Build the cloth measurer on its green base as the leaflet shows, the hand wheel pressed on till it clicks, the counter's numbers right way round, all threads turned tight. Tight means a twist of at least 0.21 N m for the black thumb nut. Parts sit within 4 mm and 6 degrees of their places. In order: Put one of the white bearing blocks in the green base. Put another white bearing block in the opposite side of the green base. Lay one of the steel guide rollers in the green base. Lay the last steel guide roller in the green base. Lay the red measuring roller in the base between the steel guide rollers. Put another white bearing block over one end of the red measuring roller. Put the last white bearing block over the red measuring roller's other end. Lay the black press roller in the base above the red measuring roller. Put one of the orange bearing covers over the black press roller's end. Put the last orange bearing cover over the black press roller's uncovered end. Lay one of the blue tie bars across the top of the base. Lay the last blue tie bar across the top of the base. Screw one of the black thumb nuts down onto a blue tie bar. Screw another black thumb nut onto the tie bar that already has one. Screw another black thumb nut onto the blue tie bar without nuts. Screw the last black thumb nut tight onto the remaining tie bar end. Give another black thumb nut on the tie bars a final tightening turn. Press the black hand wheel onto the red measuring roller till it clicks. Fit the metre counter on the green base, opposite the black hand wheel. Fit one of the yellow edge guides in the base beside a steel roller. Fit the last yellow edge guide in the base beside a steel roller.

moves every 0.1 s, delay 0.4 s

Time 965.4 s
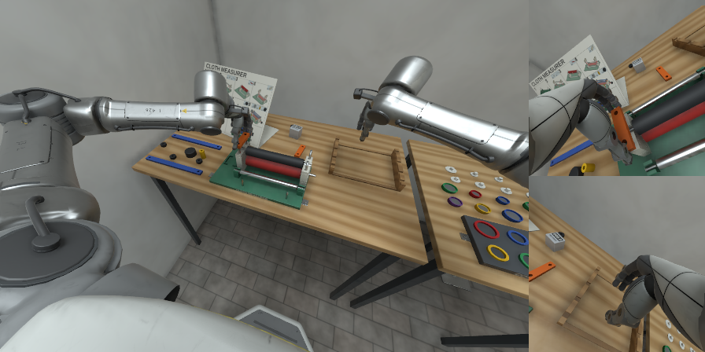C548 R581590382500600500536500593050t513518634i525584635m506584635r489584631e620553283 L476598385502600500469501405079t509507634i526413635m506412635r489453560e382549329

L500498497t501471503
L500499498t501471503
L500501498t501471503
L500502499t501471503
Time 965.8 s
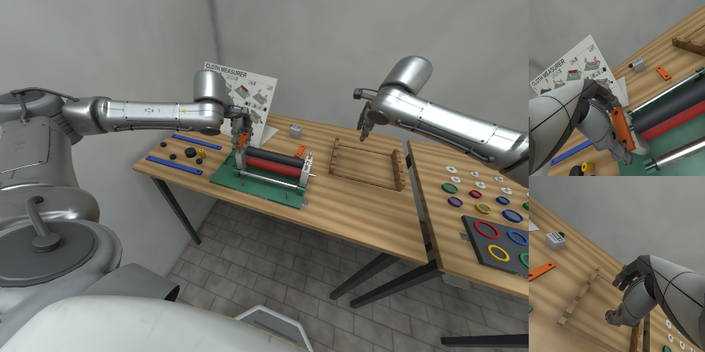C548 R581590382500600500536500593050t513518634i525584635m506584635r489584631e620553283 L476598384502600500469501405079t509507634i526413635m506412635r489453560e382548329

Lt501471503
L501502499t501471503
L501501499t501471503i498514499
L499500499t501471503
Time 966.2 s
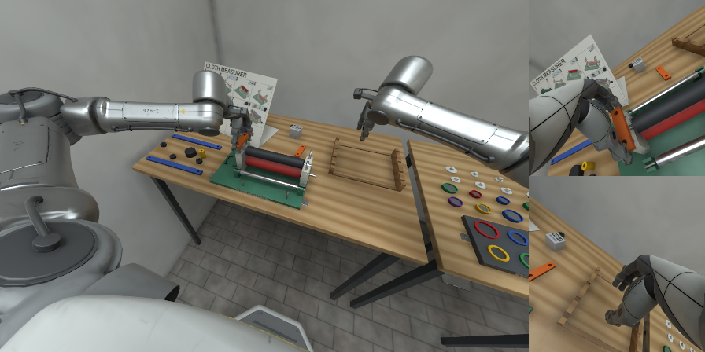C548 R581590382500600500536500593050t513518634i525584635m506584635r489584631e620553283 L476598384502600501469501405079t509507634i526413635m506412635r489453560e382548329

Lt501471503
L499499499t501471503
L498498499t501471503
L499499498t501471503
